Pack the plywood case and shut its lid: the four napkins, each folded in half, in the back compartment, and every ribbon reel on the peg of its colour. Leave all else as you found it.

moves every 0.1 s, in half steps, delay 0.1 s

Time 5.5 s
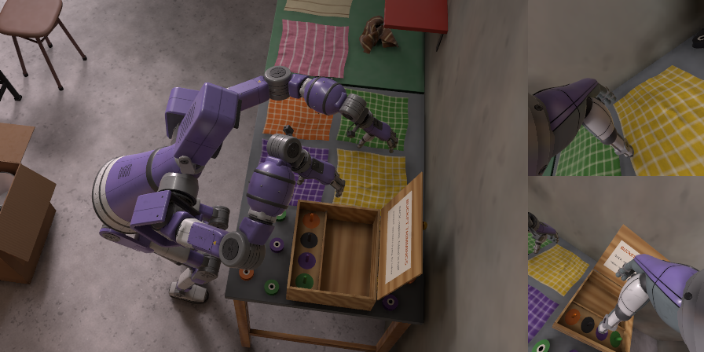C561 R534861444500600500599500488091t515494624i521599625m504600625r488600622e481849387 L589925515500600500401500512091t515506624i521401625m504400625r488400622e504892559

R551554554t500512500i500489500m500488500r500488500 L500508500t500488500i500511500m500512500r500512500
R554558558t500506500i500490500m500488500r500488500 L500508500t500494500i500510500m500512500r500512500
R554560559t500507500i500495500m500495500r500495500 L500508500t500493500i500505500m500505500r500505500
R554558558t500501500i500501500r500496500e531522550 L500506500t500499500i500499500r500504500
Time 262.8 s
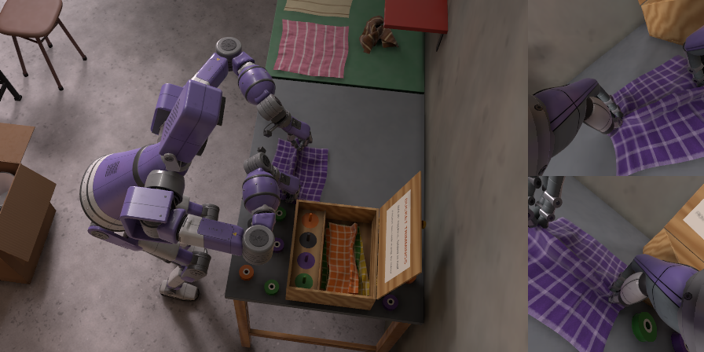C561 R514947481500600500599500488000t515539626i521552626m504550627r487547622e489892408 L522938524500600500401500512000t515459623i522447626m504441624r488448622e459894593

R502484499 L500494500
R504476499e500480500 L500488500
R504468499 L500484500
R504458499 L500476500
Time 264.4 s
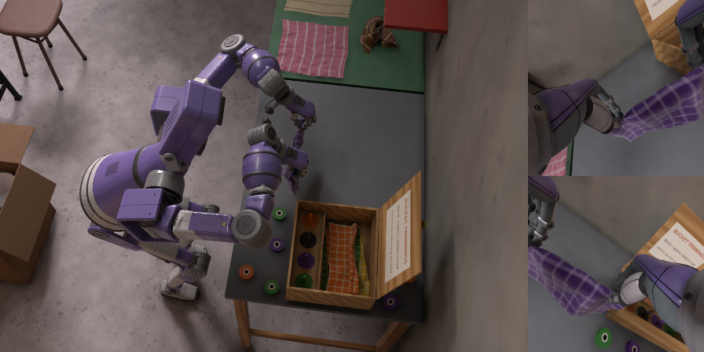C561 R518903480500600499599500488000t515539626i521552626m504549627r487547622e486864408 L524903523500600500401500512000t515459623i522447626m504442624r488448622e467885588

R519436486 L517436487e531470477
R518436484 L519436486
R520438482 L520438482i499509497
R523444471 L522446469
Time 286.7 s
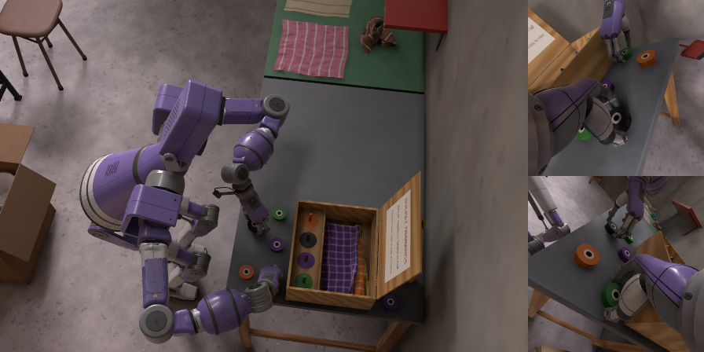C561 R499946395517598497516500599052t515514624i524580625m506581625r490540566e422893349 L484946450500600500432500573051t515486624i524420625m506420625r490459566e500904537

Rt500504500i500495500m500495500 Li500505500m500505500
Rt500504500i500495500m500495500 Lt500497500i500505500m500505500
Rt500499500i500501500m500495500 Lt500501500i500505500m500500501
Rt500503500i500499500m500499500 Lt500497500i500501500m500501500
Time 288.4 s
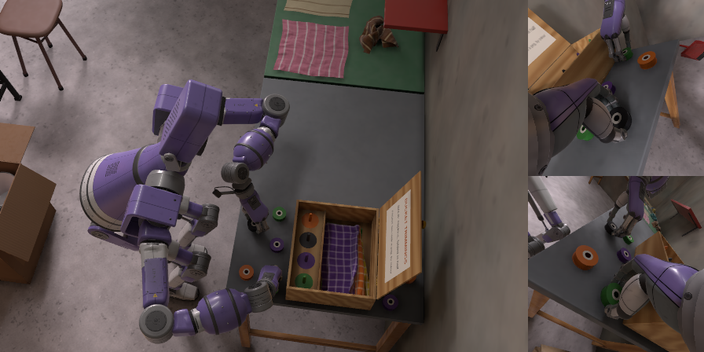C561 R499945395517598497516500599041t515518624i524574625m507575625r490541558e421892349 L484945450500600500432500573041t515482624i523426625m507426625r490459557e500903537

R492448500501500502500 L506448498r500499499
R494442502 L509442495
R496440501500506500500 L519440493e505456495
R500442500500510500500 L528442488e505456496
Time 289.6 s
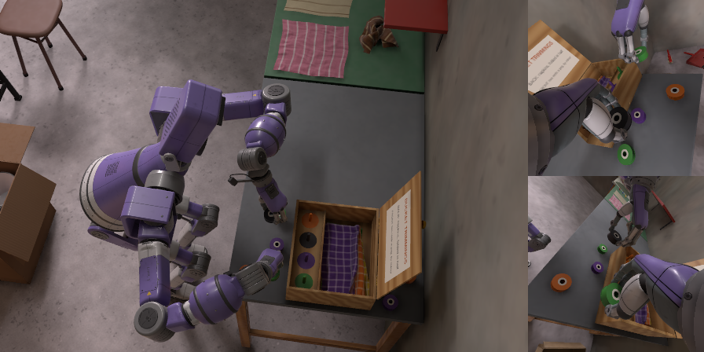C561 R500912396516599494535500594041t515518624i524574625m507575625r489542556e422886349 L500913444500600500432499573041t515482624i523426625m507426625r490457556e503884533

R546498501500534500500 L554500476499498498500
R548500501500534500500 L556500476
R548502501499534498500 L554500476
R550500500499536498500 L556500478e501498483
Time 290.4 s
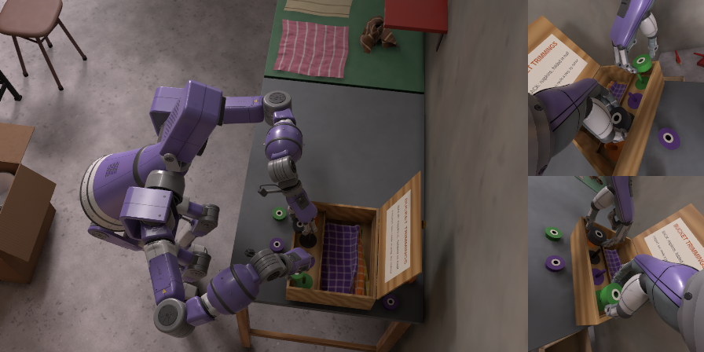C561 R519911396510599487576500566041t516518624i524574625m507575625r489543556e435885352 L523912434500600500432500573041t515481624i524426626m506426626r490457556e503883525

R521512500500516500500 L524512489
R515520500500508500500 L514518492
R506522500 L507518496
R502518499 L502514499
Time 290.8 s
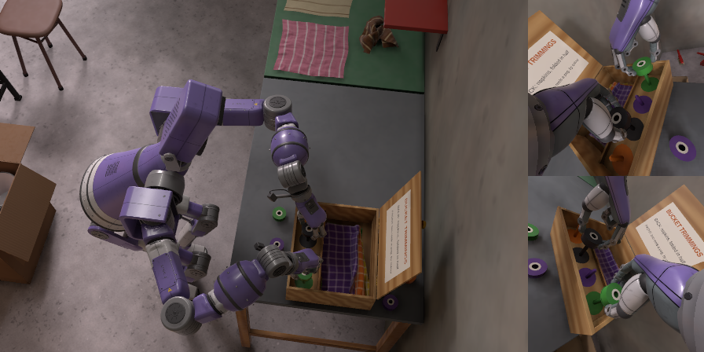C561 R525914396509599486584500555041t516518624i524574625m507575625r489543556e439886353 L529914431500600500432500573041t514481625i524426626m506426626r490457556e503885522

R500508500 L499508502
hold
L500500500
hold
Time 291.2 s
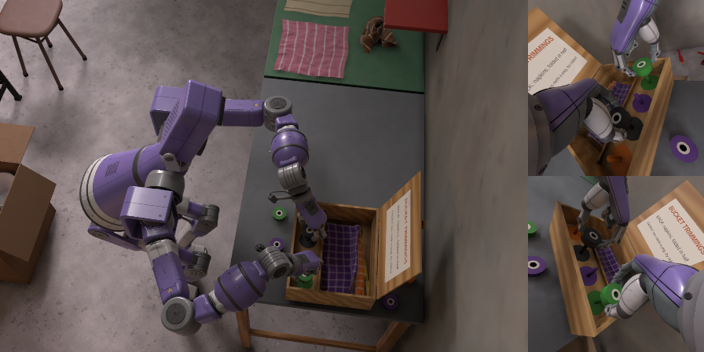C561 R525916396509599486584500555041t516518624i524574625m507575625r489543556e439887353 L529916431500600500431500573041t514481625i524426626m506426626r490457556e503886522

L500500500
R500504500 L500504500500502500500
R500506500 L500508500500504500500
R500508500 L500510500500506500500
R499508498498500499500 L500512500
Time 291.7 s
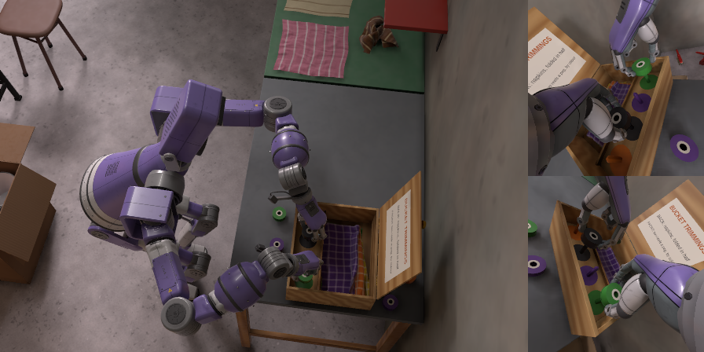C561 R525917396509599486584500555041t516518624i524574625m507575625r489543556e439887353 L529917431500600500433500574041t514481625i524426626m506426626r490457556e503887522

R499508498 L500512500499504502500
R500508500 L500512500501506502500
R500508500 L500512500500508500500
R500506500 L499510498500508500500
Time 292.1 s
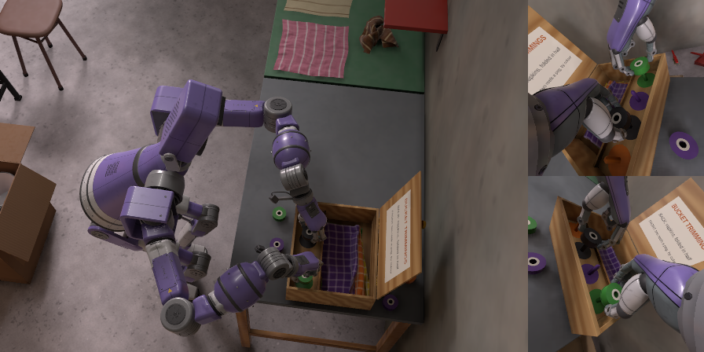C561 R525919396510598485584500555041t516518624i524574625m507575625r489543556e438887353 L529920432500600500436500577041t514481625i524426626m506426626r490457556e503889523

R500506500 L500508500500508500500
R500506500 L500508500500510500500t502486497i499508498m500507498
R500506500500498500500 L500508500500510500500
R500504500 L500508500500508500500
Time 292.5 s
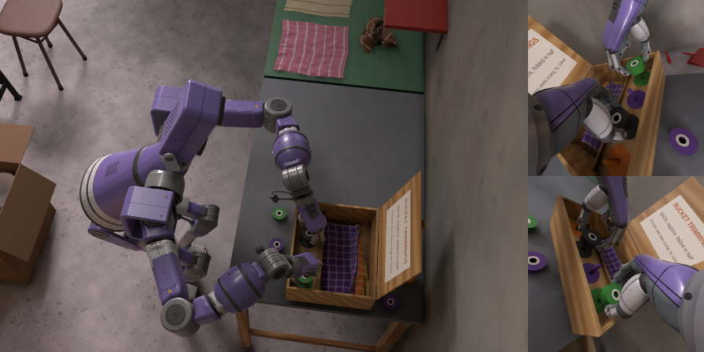C561 R525920396510598485584500555041t516518624i524574625m507575625r489543556e438888353 L529922431500600500441500581041t514481624i524426625m506426626r490457556e503890524

R500504500 L500506500500508500500
R500506500 L500506500500508500500
R500506500 L500506500500508500500
R500504500500498500500 L500508500500508500500
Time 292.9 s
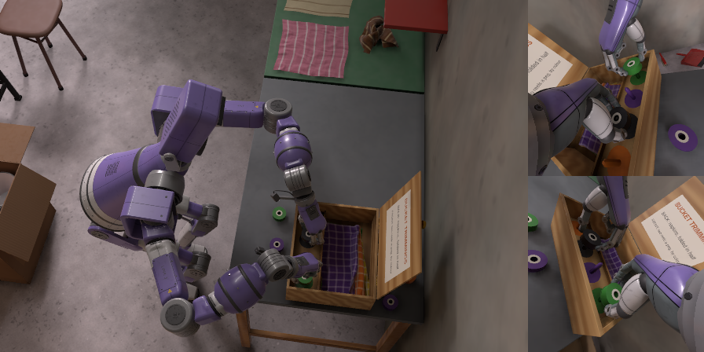C561 R525921396510598485583500555041t516518624i524574625m507575625r489543556e438888352 L529923431500600500446500584041t515482624i524426625m506426625r490457556e503891524

R500504500 L500510500500508500500
R500506500 L500510500500506500500
R500506500 L500512500500504500500
R500506500 L500512500500504500500
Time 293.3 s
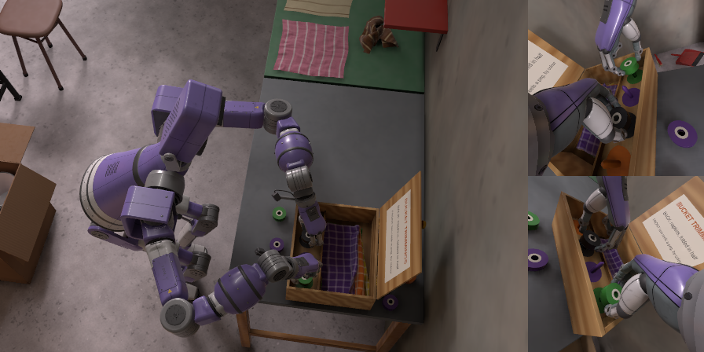C561 R525922396510598485583500556041t516518624i524574625m507575625r489543556e438888352 L529925431500600500451500587041t515482624i524426625m506426625r490457556e503893524

R500506500 L500512500
R500508500 L500512500500502500500
R500506500 L500512500500502500500
R500506500 L500510500
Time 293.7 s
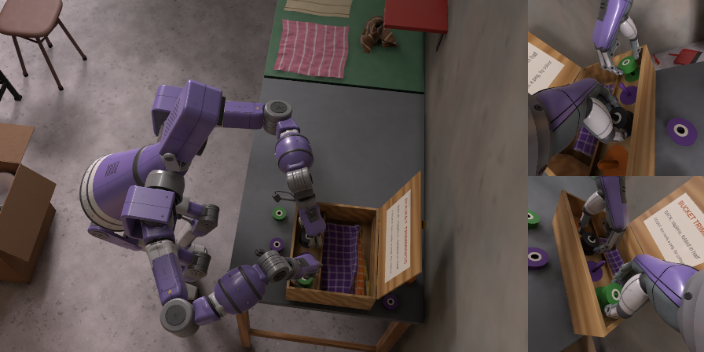C561 R525924396510598485583500556041t516518624i524574625m507575625r489543556e438889352 L529928431500600500452500588041t515482624i524426625m506426625r490457556e503895524

L500508500500502500500e501498502
R500504500 L500506500
hold
hold
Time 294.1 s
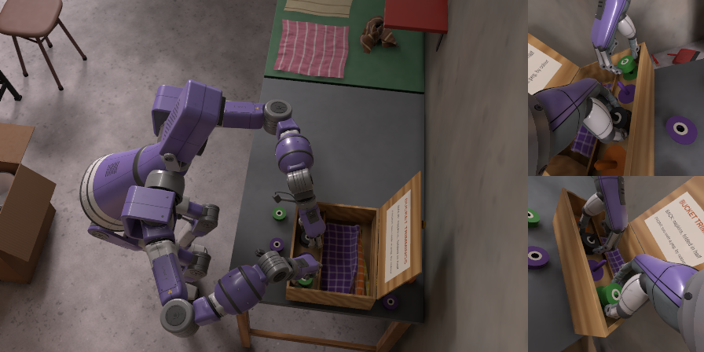C561 R525925396510598485583500556041t516518624i524574625m507575625r489543556e438889352 L529929431500600500453500588041t515482624i524426625m506426625r490457556e503895525

hold
Rt500507499i499496499m500496499 Lt500493499i499504500m500503500
Rt501500500i500499500m500499500 Lt499500500i500501500m500501500
Rt500499500i500501500m500501500 Lt500501500i500499500m500499500
Rt500499500i500502500m500502500 Lt500502500i500498500m500498500
Rt500499500i500503500m500503500 Lt501501500i500497500m500497500
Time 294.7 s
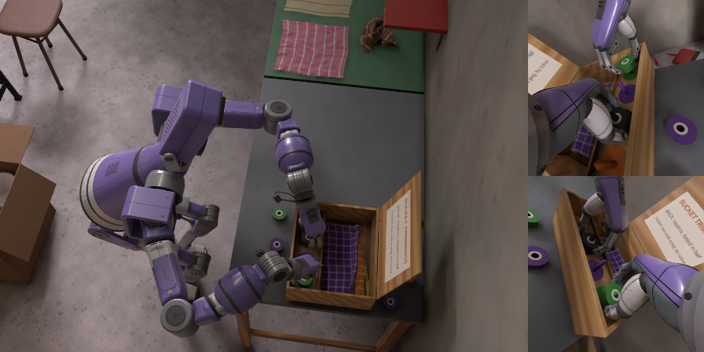C561 R525925396510598485583500556044t516516625i524575625m507575625r489543556e438889352 L529929431500600500453500588043t514483624i524425625m506425626r490457556e503895525

Rt500498500i500503500m500503500 Lt500502500i500497500m500497500
Lt500502500r500501501
Rr500498504 Lt500501500i500499500r500502504
Rt499500500r501497506 Lr500501505
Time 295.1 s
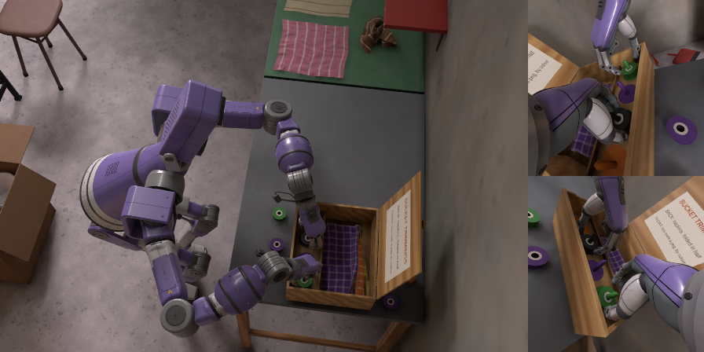C561 R525925396510598485583500556048t516515625i524578625m507578625r489543556e438889352 L529929431500600500453500588048t515485624i524422625m506422626r490457556e503895525

Rr501498508 Lr500501505
Lr500501505
Rr500500504 Lr500501505
Lr500501504
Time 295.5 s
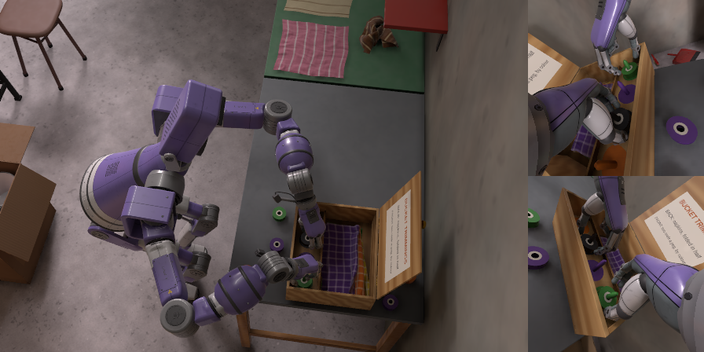C561 R525925396510598485583500556049t515515625i524578625m507579625r490540563e438889352 L529929431500600500453500588049t515485624i524422625m506422626r490459562e503895525

hold
Ri499501500r500500501
R500496500 L500496500
R500488500 L500486500
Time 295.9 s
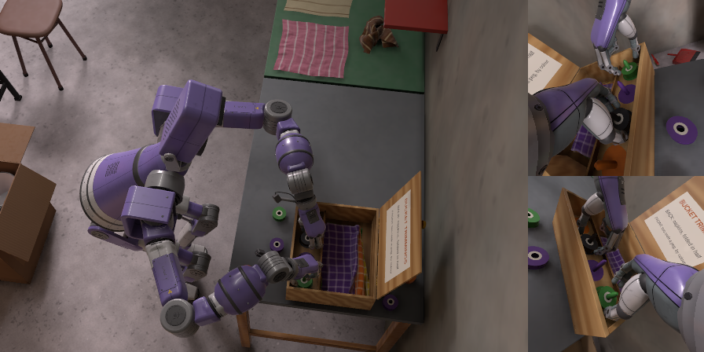C561 R525925396510598485583500556049t515515625i524579625m507579625r490540566e438889352 L529929431500600500453500588049t515485624i524422625m506422626r490460566e503895525

R500480500 L500472500
R500472500 L500460500
R499464502 L499448504
R496458507500498500500 L496438509500502500500
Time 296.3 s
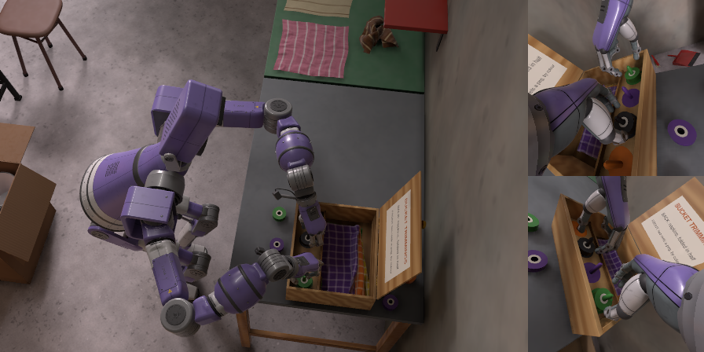C561 R525920396510598485583500556049t515515625i523579625m507579625r490540566e438888353 L529923431500600500453500588049t515485624i524422625m506422626r490460566e503892524

R487460520500490500500 L493440525500506500500
R475470536500478500500 L486460546499514498500
R468482549500470500500 L481480564499518498500e495494562
R465488553501468502500 L478488571501520498500
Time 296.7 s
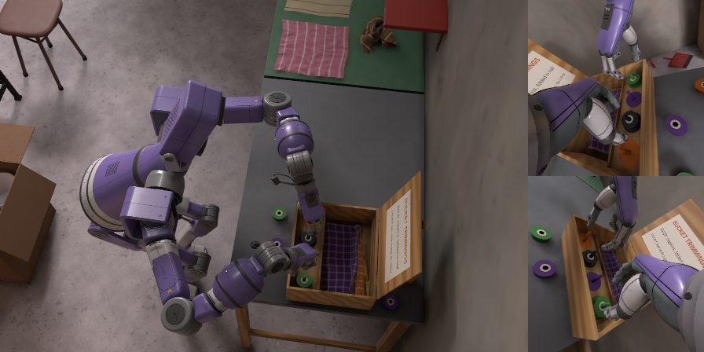C561 R521913401512598486576500565049t515515625i523579625m507579625r490540566e439886353 L527912438501600500460501591049t515485624i524422625m506422626r490460566e503888528

R463490554502468501500 L476488569501520498500
R461494555502468501500 L473490568501520498500
R461498553500466500500 L470494563501522498500
R463504552500464500500e507498502 L464502558501526498500
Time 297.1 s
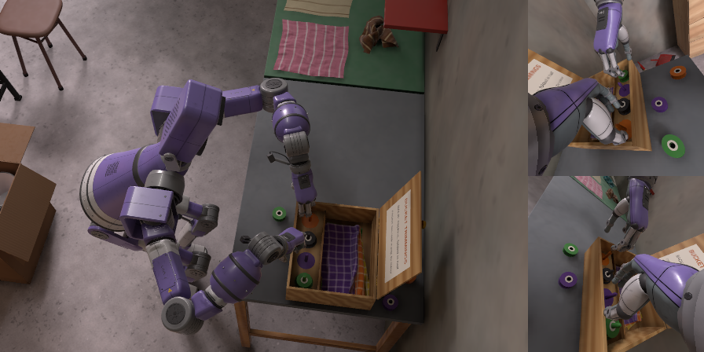C561 R513911413514598490559500581049t515515625i523579625m507579625r490540566e440886353 L522910453504600500473501596049t515485624i524422625m506422626r490460566e501888543

R463508552500462500500e507498502 L459510553501528498500
R461510553501462502500 L456512552501530498500
R462512550501462502500 L456510550501530498500
R464518548501462502500 L456514550501528498500
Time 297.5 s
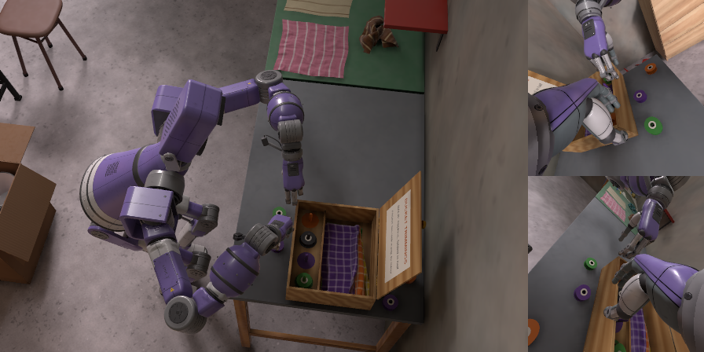C561 R505912424516598494534500594049t515515625i523579625m507579625r490540566e441886354 L513912464507600500494501600049t515485624i524422625m506422626r490460566e497891554

R472526539500470500500 L463516539501522498500
R483546528500482500500 L474522526499516498500
R496562516500492500500 L484526511500508500500
R502570508 L492528502
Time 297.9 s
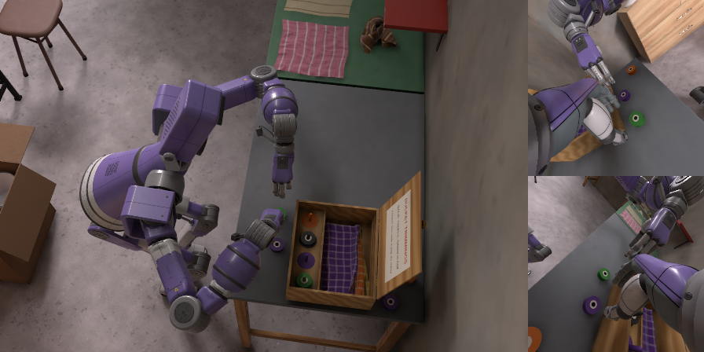C561 R500920431517598497517500599049t515515625i523579625m507579625r490540566e444889355 L506916471509600498509501600049t515485624i524422625m506422626r490460566e492895562

R505566503 L496526499
R504550501502500499500e493512498 L498520499e497502505
R502534499 L498514499
hold
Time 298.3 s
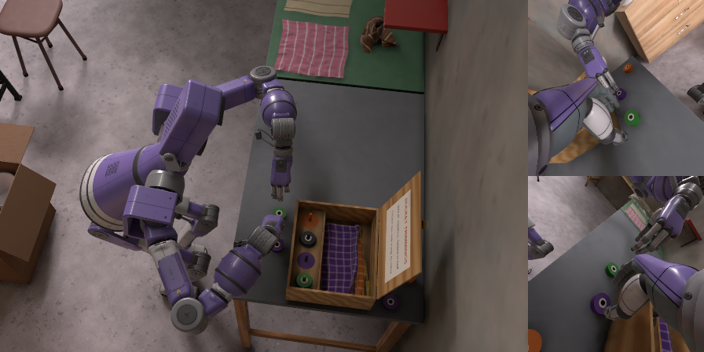C561 R501932432517598498516500599049t515515625i523579625m507579625r490540566e443893355 L505921471508600499509501600049t515485624i524422625m506422626r490460566e491897564

hold
hold
R502510499t500496500i500504500m500504500
R504522499
R508536498
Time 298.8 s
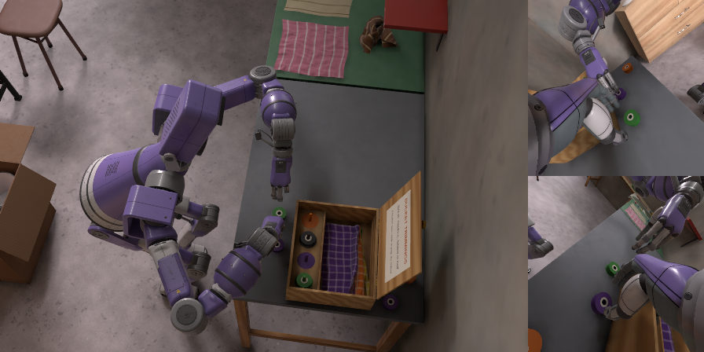C561 R501934432517598498516500599050t515514625i523580625m507579625r490540566e443894355 L505921471508600499509501600049t515485624i524422625m506422626r490460566e491897564

R508546500
R508544500498500501500
R506534498
R504528499
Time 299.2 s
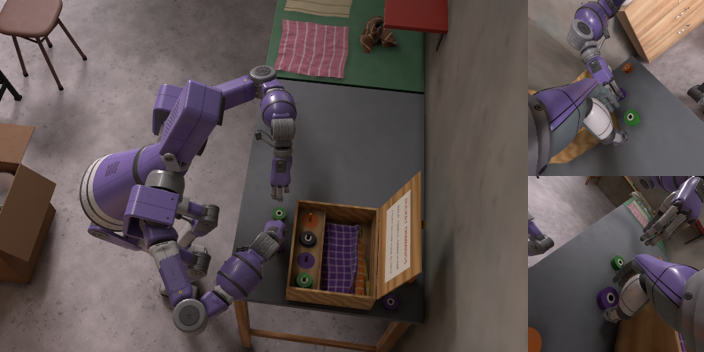C561 R503942432517598497516500599057t515511625i523583625m507583625r490540566e444897355 L505921471508600499509501600049t515485624i524422625m506422626r490460566e491897564

R504520499
R502510499
hold
R500500500
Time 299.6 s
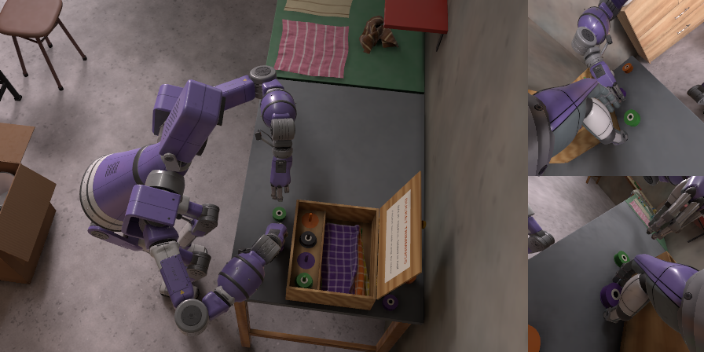C561 R504946432517598497516500599057t515511625i523583625m507583625r490540566e444899356 L505921471508600499509501600049t515485624i524422625m506422626r490460566e491897564

hold
Rt500504500i500497500m500497500
Rt500506500i500495500m500495500
hold
Rt500504500i500495500m500495500
Rt500504500i500495500m500495500
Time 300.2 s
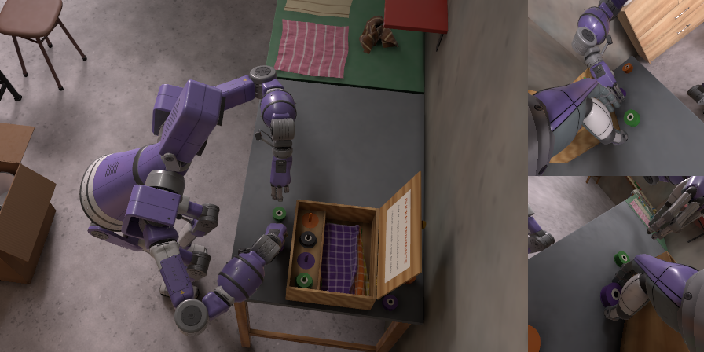C561 R504946432517598497516500599048t515516625i523579625m507579625r490540566e444899356 L505921471508600499509501600049t515485624i524422625m506422626r490460566e491897564

Rt500504500i500495500m500495500
Rt500499500i500499500m500495500
Rt500505499i500499499m500498499
Rt501511498i500496499m500497498r500500497
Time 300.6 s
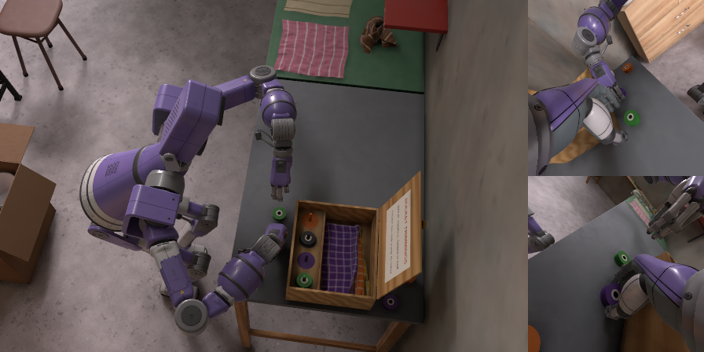C561 R504946432517598497516500599044t515516625i523575625m507574626r490540566e444899356 L505921471508600499509501600049t515485624i524422625m506422626r490460566e491897564

Rt501517497i500494499m499495498
Rt501515497r500500497
Ri499492499m500493499r500500497
Rr500500497
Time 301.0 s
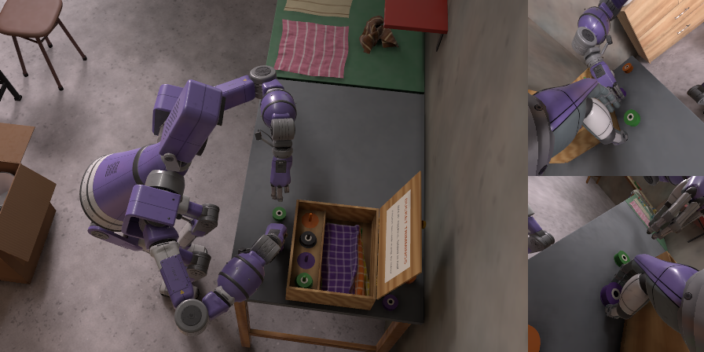C561 R504946432517598497516500599041t515519624i524575625m506575625r490540563e444899356 L505921471508600499509501600049t515485624i524422625m506422626r490460566e491897564

Rt501513498m500492498
Rr500500497
hold
hold
